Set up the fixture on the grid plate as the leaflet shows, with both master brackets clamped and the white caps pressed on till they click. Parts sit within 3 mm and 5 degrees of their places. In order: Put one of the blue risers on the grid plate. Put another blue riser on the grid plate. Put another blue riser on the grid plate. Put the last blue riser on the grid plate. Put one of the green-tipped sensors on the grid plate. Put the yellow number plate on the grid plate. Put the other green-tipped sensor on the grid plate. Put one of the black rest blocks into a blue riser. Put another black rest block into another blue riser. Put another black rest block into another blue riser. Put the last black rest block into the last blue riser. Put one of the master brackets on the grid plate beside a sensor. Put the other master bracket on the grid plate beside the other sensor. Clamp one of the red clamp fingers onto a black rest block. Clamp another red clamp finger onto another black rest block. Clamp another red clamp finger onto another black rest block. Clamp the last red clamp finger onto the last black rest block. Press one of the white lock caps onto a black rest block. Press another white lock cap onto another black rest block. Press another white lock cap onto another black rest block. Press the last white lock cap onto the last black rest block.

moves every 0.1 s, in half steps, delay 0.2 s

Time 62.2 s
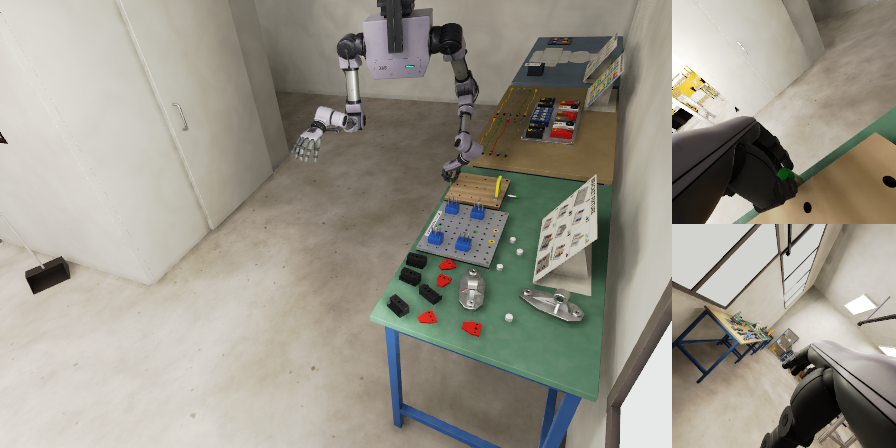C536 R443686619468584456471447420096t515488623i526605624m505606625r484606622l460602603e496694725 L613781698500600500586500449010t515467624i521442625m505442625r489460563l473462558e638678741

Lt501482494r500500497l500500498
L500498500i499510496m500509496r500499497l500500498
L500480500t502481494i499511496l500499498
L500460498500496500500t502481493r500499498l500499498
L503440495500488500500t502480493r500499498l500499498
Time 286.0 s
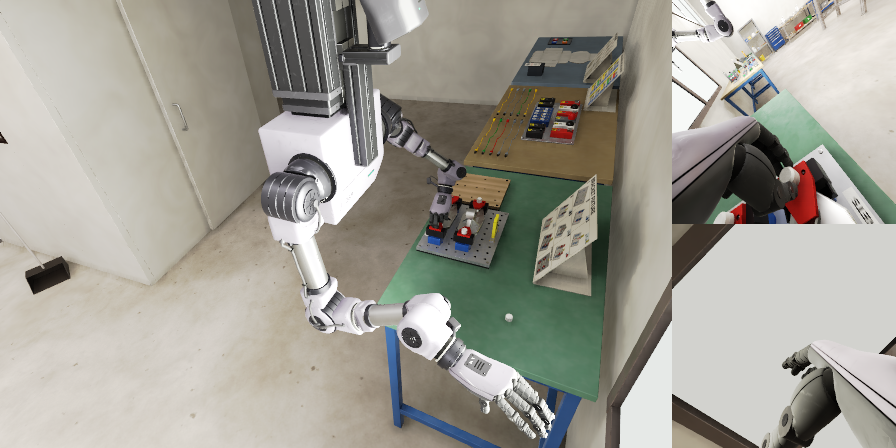C536 R552686342534584458570447451096t515488623i526605624m505606625r484606622l460602603e463694420 L569763585500600500550500587016t514471624i522439625m505441625r488457556l472460551e533655590

Lt500500499i500499500m500499500
Lt500502500i500497500m500497500
Lt501505500i501494500m500492499r500501503l500501502
Lt501507500i501491500m500489499r500501505l500502505
Lt501505500m500491500r500501505l501502505
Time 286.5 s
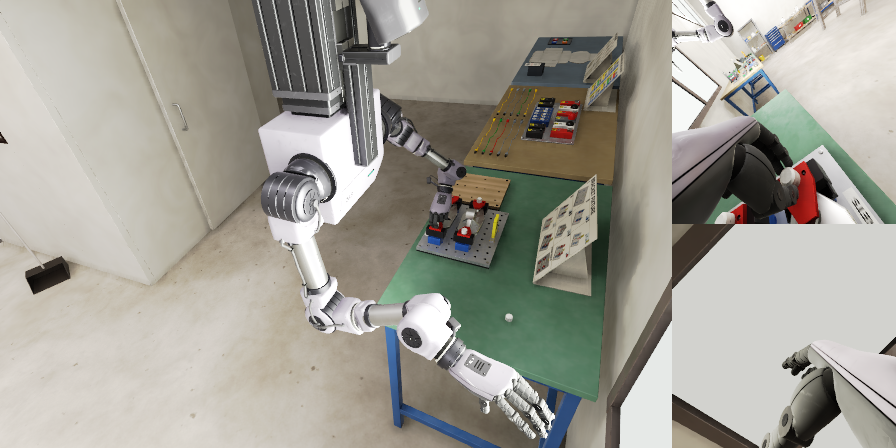C536 R552686342534584458570447451096t515488623i526605624m505606625r484606622l460602603e463694420 L569762585500600500550500587021t514474624i522437625m505438626r488457556l472460551e533654590

Lr500501505l500501505
Li500498500r500501505l500500504
Lr500502504
hold
hold
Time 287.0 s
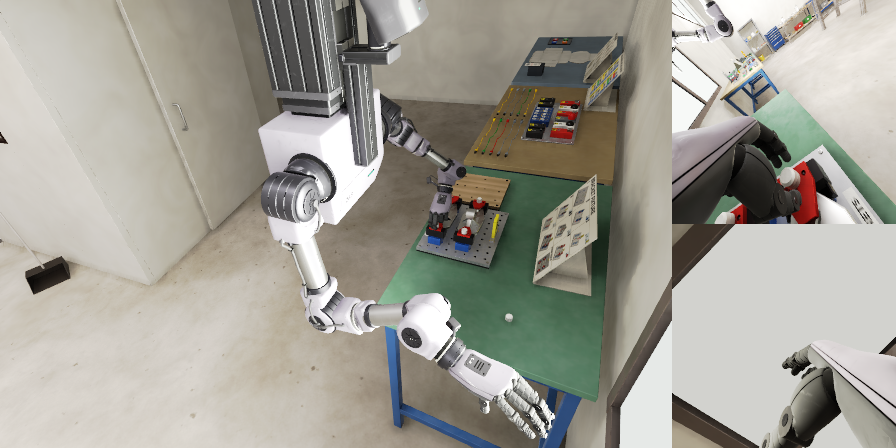C536 R552686342534584458570447451096t515488623i526605624m505606625r484606622l460602603e463694420 L569762585500600500550500587038t515480624i523428625m505427625r489459563l473462558e533654590

L502480500
L503458497500498500500
L512450476500494500500
L519454449498488500500
L527464422498484500500
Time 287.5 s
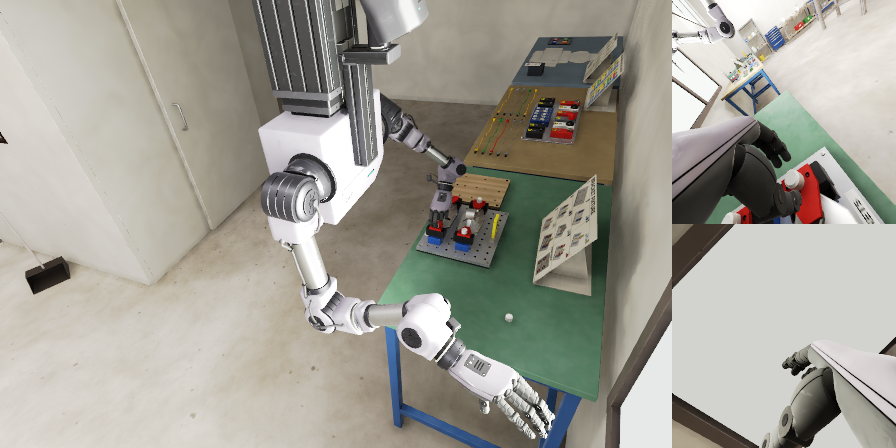C536 R552686342534584458570447451096t515488623i526605624m505606625r484606622l460602603e463694420 L569758585500600500550500587038t515480624i523427625m505427625r489460566l473462559e534649593

L533474407500482500500
L535484401500482500500
L538488398498482500500
L539490399498482500500
L539494399498482500500
